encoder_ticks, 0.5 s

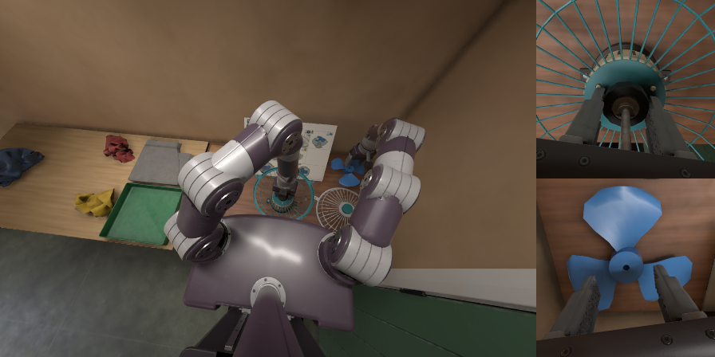R joints 20 68 12 60 0 40 -29, 539 -368 84, 0 0 -100, -16 99 0, 63. L joints -40 36 33 103 1 8 -150, 312 -24 105, 0 0 -100, -15 -99 0, 48. Torso joints 774. Base. Camera 6 6 870, 45 6 -89, 13 -99 0
2280,2817,2185,2733,2047,2507,1714,63,1593,2454,2425,3217,2062,2144,342,48,774,0,0,2048

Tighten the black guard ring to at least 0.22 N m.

2280,2817,2185,2733,2047,2507,1714,63,1594,2452,2424,3216,2062,2148,335,63,775,0,0,2048
